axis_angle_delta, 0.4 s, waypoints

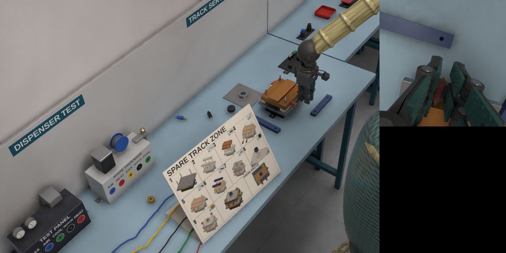R 614 -230 85, 0 -1 -100, -18 98 -1, 14. Base. Camera -333 952 1440, 60 -38 -70, -62 -78 -11

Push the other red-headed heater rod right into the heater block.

position: 0.8 0.1 0.0; rotation: -0.85 0.51 -0.09 0.3; gripper: 0.0
base: 0.1 0.0 0.0
